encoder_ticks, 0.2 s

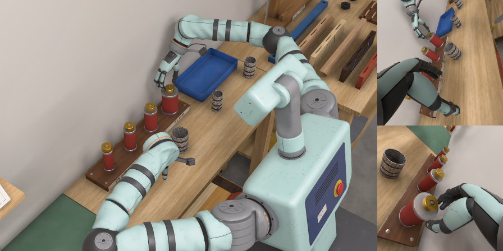R joints 96 65 -74 71 148 -77 -33, 637 -214 130, -1 1 -100, 25 97 0, 36, tips 13 16 104, 19 67 106, 4 64 105. L joints 87 75 -52 140 101 -77 62, 420 104 162, 0 0 -100, -65 76 0, 69, tips 12 2 104, 18 -80 106, 3 -80 106. Torso joints 132. Base. Camera -167 884 1350, 38 -58 -72, -82 -57 3
3141,2787,1205,2856,3729,1170,1668,36,13,16,104,19,67,106,4,64,105,3036,2905,1453,3637,3192,1171,2749,69,12,2,104,18,-80,106,3,-80,106,132,0,0,2048

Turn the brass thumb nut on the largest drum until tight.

3164,2750,1180,2841,3716,1196,1679,34,13,17,104,18,62,105,4,63,105,3033,2907,1454,3641,3189,1173,2749,69,12,2,104,18,-80,106,3,-80,105,133,0,0,2048
